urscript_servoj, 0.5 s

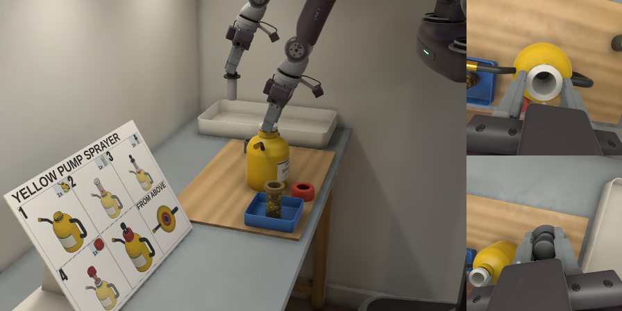R joints -10 62 8 54 0 35 0, 677 -77 298, 35 6 -93, 18 -98 0, 29. L joints -10 49 29 80 1 4 -1, 543 102 192, 31 -6 -95, -17 -98 0, 50. Torso joints 914. Camera 452 1504 694, 12 -91 -39, -99 -14 0
servoj([-0.1815, 1.0769, 0.1478, 0.9482, -0.0076, 0.6026, 0.0050]) # right
rq_move(176) # right
servoj([-0.1781, 0.8486, 0.5007, 1.3999, 0.0153, 0.0693, -0.0124]) # left
rq_move(121) # left
set_torso([0.914])

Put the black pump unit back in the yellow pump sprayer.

servoj([-0.1815, 1.0773, 0.1472, 0.9475, -0.0074, 0.6037, 0.0047]) # right
rq_move(209) # right
servoj([-0.1778, 0.8617, 0.5031, 1.3896, 0.0266, 0.0612, -0.0238]) # left
rq_move(64) # left
